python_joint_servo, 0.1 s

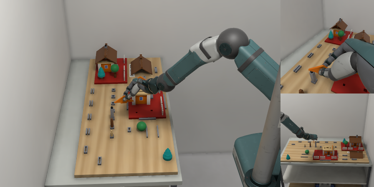R joints -48 53 90 -17 56, 520 564 149, -6 68 -73, 99 11 1, 0, tips 16 38 125, 17 54 125, 6 44 69. Torso joints 687. Base. Camera -773 549 1118, 81 -3 -59, -4 -100 -1
arm.servo_j([-0.836, 0.917, 1.562, -0.294, 0.985])
arm.gripper.move(0.000)
arm.move_thumb(0.016, 0.038, 0.125)
arm.move_index(0.017, 0.054, 0.125)
arm.move_middle(0.006, 0.044, 0.069)
torso.move(0.687)
base.move(0.000, 0.000, 0.000)

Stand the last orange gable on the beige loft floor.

arm.servo_j([-0.746, 0.937, 1.511, -0.256, 0.959])
arm.move_thumb(0.015, 0.040, 0.124)
arm.move_index(0.017, 0.051, 0.125)
arm.move_middle(0.006, 0.044, 0.070)
